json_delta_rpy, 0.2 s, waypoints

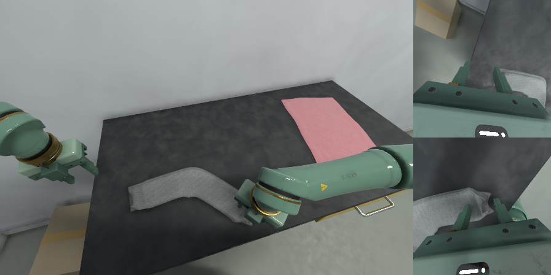R 313 -122 864, 15 3 -99, -59 -80 -11, 51. L 381 337 942, 13 -3 -99, 40 -91 8, 51. Base. Head 0 49. Camera 147 0 1363, 66 0 -75, 0 -100 0

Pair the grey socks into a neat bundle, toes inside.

{"right": {"position": {"x": 0.6, "y": 1.7, "z": -0.1}, "rotation": {"roll": -0.2, "pitch": 0.2, "yaw": 0.2}}, "left": {"position": {"x": 4.4, "y": 9.1, "z": 6.5}, "rotation": {"roll": 0.0, "pitch": -0.2, "yaw": -0.5}}, "base": {"forward": -0.4, "left": -0.3, "turn_left": 0.0}, "head": {"pan": 0.1, "tilt": 0.0}}
